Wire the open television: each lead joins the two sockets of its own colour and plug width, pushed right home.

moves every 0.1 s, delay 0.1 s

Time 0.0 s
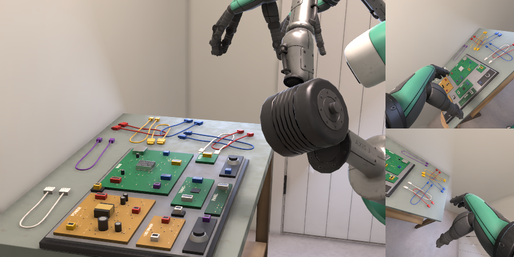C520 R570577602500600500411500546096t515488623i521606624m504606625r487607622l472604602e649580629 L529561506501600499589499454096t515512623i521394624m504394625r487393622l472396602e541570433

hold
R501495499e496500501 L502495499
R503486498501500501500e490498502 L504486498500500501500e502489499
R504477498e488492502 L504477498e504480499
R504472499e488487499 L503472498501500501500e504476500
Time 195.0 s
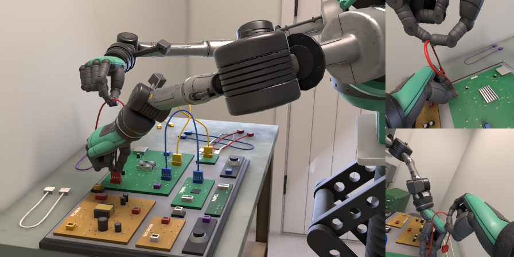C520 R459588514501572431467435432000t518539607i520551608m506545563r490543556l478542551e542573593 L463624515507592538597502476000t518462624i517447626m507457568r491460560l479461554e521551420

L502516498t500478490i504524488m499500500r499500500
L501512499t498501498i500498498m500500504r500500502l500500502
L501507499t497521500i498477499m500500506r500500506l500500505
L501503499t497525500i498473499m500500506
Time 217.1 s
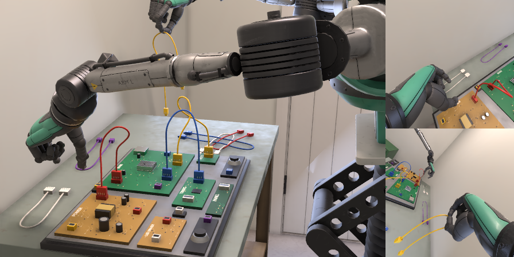C520 R480570623464588468456454423000t517539607i519552608m506545563r490543556l478542551e585554642 L446608486516593534591500458026t515481624i515424625m506457574r490460566l478461559e528544413

R492478467500499501500 L501496499500498500500
R491474460e491491498 L501495499
R489471455500499500500e487490496 L501494498500498500500
R488470451e483489494 L501493498500498500500
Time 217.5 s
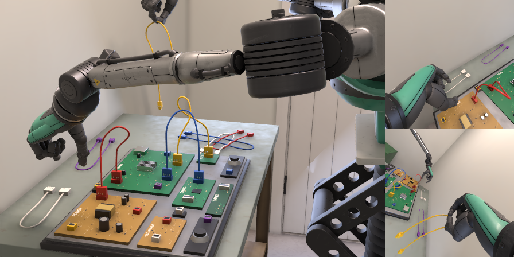C520 R476559607464588468457454423000t517539607i519552608m506545563r490543556l478542551e581551641 L446606486515593534592500460026t515481624i515424625m506457574r490460566l478461559e529544412

R487471448499499500500e480489492 L501494498500498500500
R487474447499499501500e477489490 L501494498500498500500
R487478447500499501500e476490488 L501495497500497500500
R487481446500499501500e475489486 L502496497500497500500
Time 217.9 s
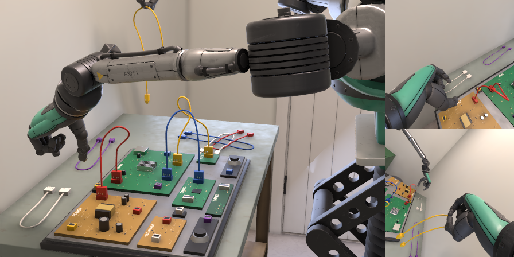C520 R470549584465588467458454422000t517539607i519552608m506545563r490543556l478542551e571546637 L446603485513593535593500463026t515481624i515424625m506457574r490460566l478461559e530543411

R487485444e475490484 L502498497500498500500
R487490443499499500500e475491482 L502499497500498500500
R486494442e473491479 L502500497500498500500
R486497442500499500500e473492476 L502503497500498500500
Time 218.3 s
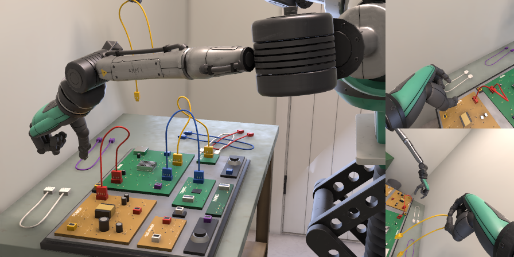C520 R465544560466588466459454422000t517539607i519552608m506545563r490543556l478542551e560542629 L447603483512593535594500466026t515481624i515424625m506457574r490460566l478461559e532543409

R486498441500499501500e474492474 L501503498500498500500
R486499440e473491470 L501504498500497500500
R486501441500499501500e474492467 L501506499
R485499441e475491463 L500505499500498500500
